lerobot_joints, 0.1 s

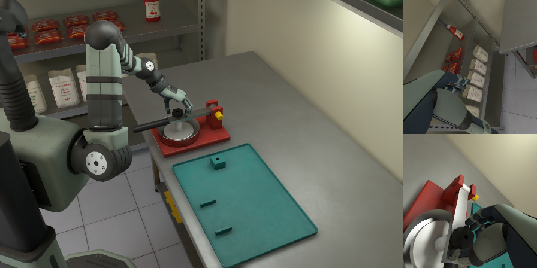R joints 154 -8 16 114 44 -31 65, 467 -242 130, 0 -1 -100, 29 -96 1, 49, tips 13 8 105, 18 69 106, 3 70 106, -10 69 103. L joints 168 -14 -59 106 -61 -33 1, 428 343 320, 0 0 -100, -100 0 0, 81, tips 13 10 103, 18 -89 104, 3 -89 105, -11 -90 102. Torso joints 597. Base. Camera -524 -677 915, 73 26 -64, 33 -95 -1
{"right_j1.pos": 154.2, "right_j2.pos": -8.5, "right_j3.pos": 15.7, "right_j4.pos": 113.6, "right_j5.pos": 44.4, "right_j6.pos": -30.9, "right_j7.pos": 64.5, "right_grip.pos": 61, "right_thumb_x.pos": 12.8, "right_thumb_y.pos": 8.0, "right_thumb_z.pos": 104.7, "right_index_x.pos": 17.9, "right_index_y.pos": 69.1, "right_index_z.pos": 105.5, "right_middle_x.pos": 3.3, "right_middle_y.pos": 69.9, "right_middle_z.pos": 105.6, "right_ring_x.pos": -10.4, "right_ring_y.pos": 68.7, "right_ring_z.pos": 102.5, "left_j1.pos": 167.7, "left_j2.pos": -14.2, "left_j3.pos": -59.1, "left_j4.pos": 105.7, "left_j5.pos": -60.6, "left_j6.pos": -32.7, "left_j7.pos": 0.9, "left_grip.pos": 100, "left_thumb_x.pos": 12.6, "left_thumb_y.pos": 10.3, "left_thumb_z.pos": 103.3, "left_index_x.pos": 17.7, "left_index_y.pos": -89.0, "left_index_z.pos": 104.3, "left_middle_x.pos": 3.4, "left_middle_y.pos": -89.5, "left_middle_z.pos": 105.3, "left_ring_x.pos": -10.5, "left_ring_y.pos": -90.1, "left_ring_z.pos": 102.1, "t1.pos": 597.2, "forward.pos": 0.0, "left.pos": 0.0, "turn_left.pos": 0.0}

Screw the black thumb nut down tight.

{"right_j1.pos": 160.2, "right_j2.pos": -2.6, "right_j3.pos": 13.8, "right_j4.pos": 123.6, "right_j5.pos": 35.0, "right_j6.pos": -12.6, "right_j7.pos": 44.8, "right_grip.pos": 60, "right_thumb_x.pos": 12.8, "right_thumb_y.pos": 8.2, "right_thumb_z.pos": 104.7, "right_index_x.pos": 18.3, "right_index_y.pos": 69.2, "right_index_z.pos": 105.5, "right_middle_x.pos": 3.3, "right_middle_y.pos": 70.0, "right_middle_z.pos": 105.7, "right_ring_x.pos": -10.4, "right_ring_y.pos": 69.4, "right_ring_z.pos": 102.5, "left_j1.pos": 167.7, "left_j2.pos": -14.3, "left_j3.pos": -59.0, "left_j4.pos": 105.7, "left_j5.pos": -60.6, "left_j6.pos": -32.7, "left_j7.pos": 0.9, "left_grip.pos": 100, "left_thumb_x.pos": 12.6, "left_thumb_y.pos": 10.3, "left_thumb_z.pos": 103.3, "left_index_x.pos": 17.7, "left_index_y.pos": -89.0, "left_index_z.pos": 104.3, "left_middle_x.pos": 3.4, "left_middle_y.pos": -89.5, "left_middle_z.pos": 105.3, "left_ring_x.pos": -10.5, "left_ring_y.pos": -90.1, "left_ring_z.pos": 102.1, "t1.pos": 597.2, "forward.pos": -0.1, "left.pos": 0.0, "turn_left.pos": 0.0}
